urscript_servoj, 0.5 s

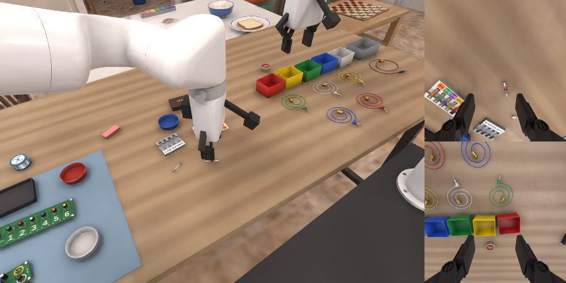R joints 11 -6 -7 124 -1 62 -170, 497 -303 165, 0 0 -100, 11 99 0, 66. L joints 141 -50 -92 126 -57 66 -58, 414 46 49, 0 0 -100, -68 73 0, 66. Camera 54 255 476, 60 -36 -71, -55 -83 -5
servoj([0.1943, -0.1008, -0.1309, 2.1572, -0.0094, 1.0856, -2.9664]) # right
rq_move(66) # right
servoj([2.4573, -0.8655, -1.6138, 2.1943, -0.9872, 1.1513, -1.0191]) # left
rq_move(66) # left

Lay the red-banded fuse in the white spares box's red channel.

servoj([0.1945, -0.1016, -0.1306, 2.1579, -0.0100, 1.0849, -2.9655]) # right
servoj([2.4227, -0.8205, -1.6471, 2.2860, -0.9936, 1.0566, -0.7557]) # left
